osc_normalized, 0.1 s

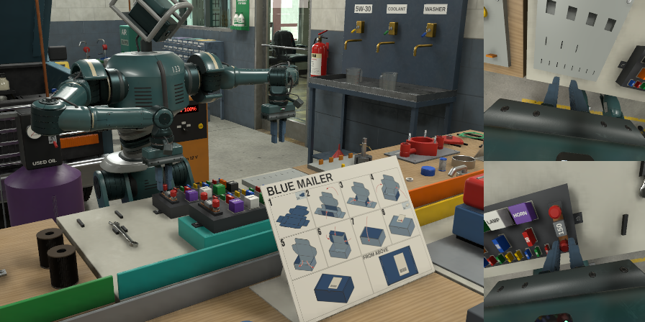R 350 -107 918, 1 0 -100, -2 -100 0, 17. L 345 321 998, 1 0 -100, -2 -100 0, 20. Base. Camera 1672 -718 1431, -79 53 -29, 56 83 0

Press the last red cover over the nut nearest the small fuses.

[0.000, 0.000, 0.000, 0.000, 0.000, 0.000, 0.84, 0.000, 0.000, 0.000, 0.000, 0.000, 0.000, 0.63, 0.000, 0.000, 0.000]
